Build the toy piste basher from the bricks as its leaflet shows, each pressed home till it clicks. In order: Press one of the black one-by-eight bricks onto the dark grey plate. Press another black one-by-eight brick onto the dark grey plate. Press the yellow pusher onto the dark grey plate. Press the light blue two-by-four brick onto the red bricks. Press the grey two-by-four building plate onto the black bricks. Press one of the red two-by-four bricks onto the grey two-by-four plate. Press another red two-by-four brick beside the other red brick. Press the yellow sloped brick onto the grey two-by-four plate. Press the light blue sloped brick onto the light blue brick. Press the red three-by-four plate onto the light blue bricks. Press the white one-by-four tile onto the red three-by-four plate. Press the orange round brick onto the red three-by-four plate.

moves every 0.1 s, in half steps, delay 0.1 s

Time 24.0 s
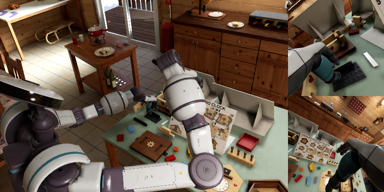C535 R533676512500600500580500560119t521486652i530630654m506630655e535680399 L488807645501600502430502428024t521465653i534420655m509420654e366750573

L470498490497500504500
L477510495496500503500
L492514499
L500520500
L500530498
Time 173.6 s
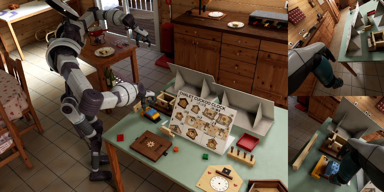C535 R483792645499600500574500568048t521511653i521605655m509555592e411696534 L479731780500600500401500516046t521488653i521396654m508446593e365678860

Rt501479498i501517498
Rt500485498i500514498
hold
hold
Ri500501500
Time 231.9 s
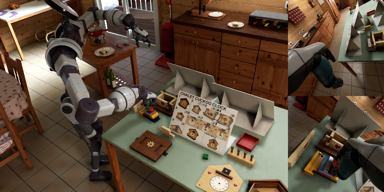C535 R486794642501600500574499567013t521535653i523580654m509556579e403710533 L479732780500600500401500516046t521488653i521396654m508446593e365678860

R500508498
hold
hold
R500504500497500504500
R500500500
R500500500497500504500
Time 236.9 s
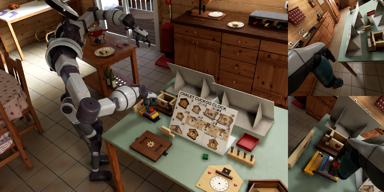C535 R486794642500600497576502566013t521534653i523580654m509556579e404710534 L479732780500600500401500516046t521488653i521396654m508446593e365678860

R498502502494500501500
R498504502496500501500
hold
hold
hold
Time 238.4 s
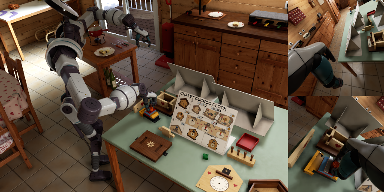C535 R486794643500600494576504565013t521534653i523579654m509556579e405710535 L479731780500600500401500516046t521488653i521396654m508446593e365678860

hold
R498520498
R498518498
R498514498
hold
hold
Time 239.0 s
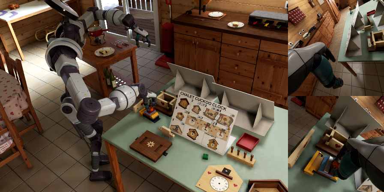C535 R486794642500600495576503565013t521534653i523579654m509556579e405710534 L479732780500600500401500516046t521488653i521396654m508446593e365678860

Rt502514497i502488497
Rt500501500i500500501
Rt500499500i500501500
hold
Rt500500499i500502500
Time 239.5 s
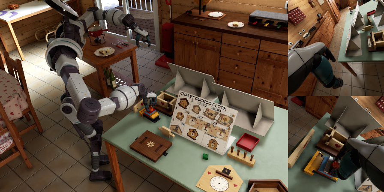C535 R486794642500600495576503565016t520531654i523579654m509556579e405710535 L479732780500600500401500516046t521488653i521396654m508446593e365678860

Ri499503500
Rt500497500i499507501m500500501
Rt501496500i499510501m500499506
R498512500i498512502m500498509
Rt501499500i498513502m500498509
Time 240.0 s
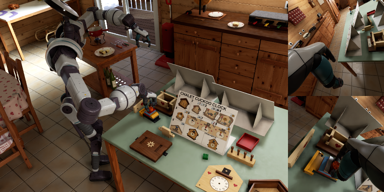C535 R486794642500600495576503565020t521528653i523581653m509555582e405710535 L479731780500600500401500516046t521488653i521396654m508446593e365678860

R500504500t500501500i498513502m500498505
R500490498500500502500i498512501m500499504
R497478494502500502500t500501500i499504500m500500503
R490470487504500501500i501495500m500502503
R479480481504500501500i501493500
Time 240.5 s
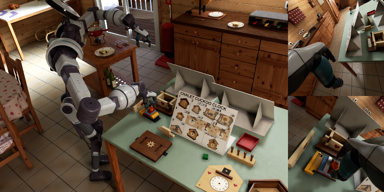C535 R486791642500600496575503566025t521528653i521595655m509553591e404709534 L479731780500600500401500516046t521488653i521396654m508446593e365678860

R472492473504500501500
R477504477504500499500
R488514487i500498500
R497520496
R500524500
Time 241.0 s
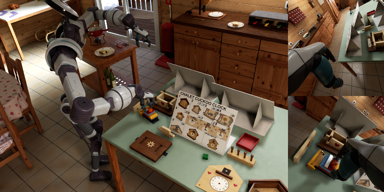C535 R481790637500600499576500566023t521528653i522589655m509555592e398704530 L479731780500600500401500516046t521488653i521396654m508446593e365678860

R498528498
R496532497i500499500
R495536495
R495538495497500506500
R495538495
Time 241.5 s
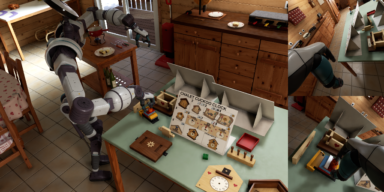C535 R482791638503600501576497565022t521528653i522587654m509555593e397705530 L478732780500600500401500516046t521488653i521396654m508446593e365677860

hold
R495534495
R495524495i500501501
R496516497
R496510497
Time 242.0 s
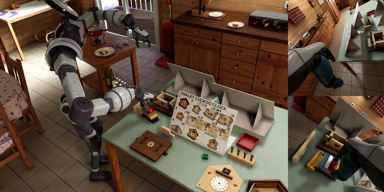C535 R481791638502600502576498565023t521528653i522588654m509555593e397705529 L479732780500600500401500516046t521488653i521396654m508446593e366678860

R498502498
R500494498
R500484500
R500468500i500498500
R500460502i500499500e504480497
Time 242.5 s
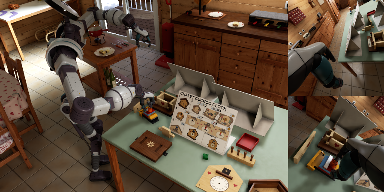C535 R481788637500600500576501566023t521528653i522588655m509555593e397704529 L479731780500600500401500516046t521488653i521396654m508446593e365678860

R500460500
R500472502
R500488500
hold
hold
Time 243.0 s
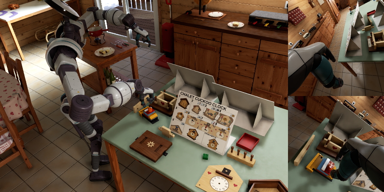C535 R481780637499600499575501566022t521528653i522588655m509555593e397701528 L479731780500600500401500516046t521488653i521396654m508446593e365678860

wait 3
R500504500
hold
hold
R498502500
hold
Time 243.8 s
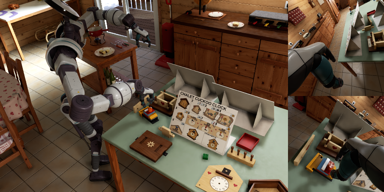C535 R481781637499600499575501566022t521528653i522588655m509555593e397701528 L479731780500600500401500516046t521488653i521396654m508446593e365678860

R500502500t500502500i500497500
R504510503500502500500t500505500i500494500
R507518507500506500500t500505500
R509524509500506500500t500505500i501494500
R509524509502506498500t500505500i501494500
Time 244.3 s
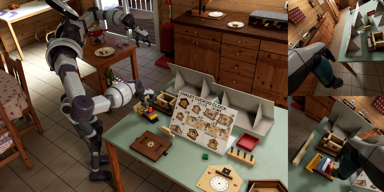C535 R482783638499600499577501563015t521533653i523582655m509555593e398702529 L479731780500600500401500516046t521488653i521396654m508446593e365678860

R509524509502506498500t500504500i501494500
R509520507500506498500t500504500i501494500
R504512503500504500500t500505500i501494500
Rt500505500i501494500
Rt500505500i501494500
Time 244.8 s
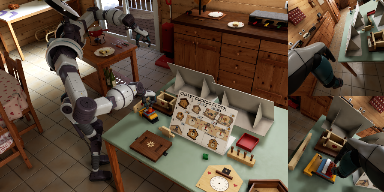C535 R484788640500600500580500560004t522539653i524573655m509555593e400706531 L479731780500600500401500516046t521488653i521396654m508446593e365678860

Rt499505500i500494500
Rt499505500i500494500
Rt500505500
Rt500505500
R500502502t500505500
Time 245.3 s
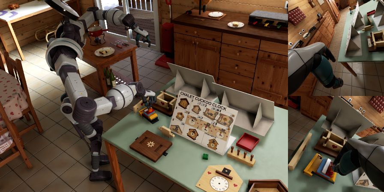C535 R484788640500600500580500560000t521547654i525564655m509555593e400706531 L479732780500600500401500516046t521488653i521396654m508446593e365678860

R500506500t500504498i500497499m500500499
R500512500t500502499i500499500m500500498
R500514500m500500499
R500512500t501505499i501498499m500500499
R500516498t501511497i501492497m500500498
